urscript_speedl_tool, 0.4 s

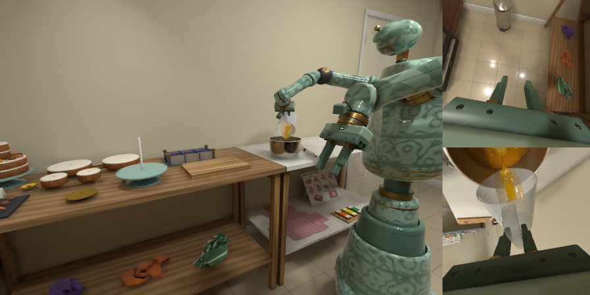R 404 93 1299, 36 50 79, -91 0 42, 22. L 279 183 524, -49 85 -19, -36 0 93, 36. Base. Camera 1222, -1 22 97, 100 3 0

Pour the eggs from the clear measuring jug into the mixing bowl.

speedl(in_tool([0.000, 0.000, 0.000, 0.00, 0.00, 0.00]), a=5) # right
rq_move(255) # right
speedl(in_tool([0.000, 0.000, 0.000, 0.00, 0.00, 0.00]), a=5) # left
rq_move(172) # left
set_base([0.000, 0.000, 0.000])
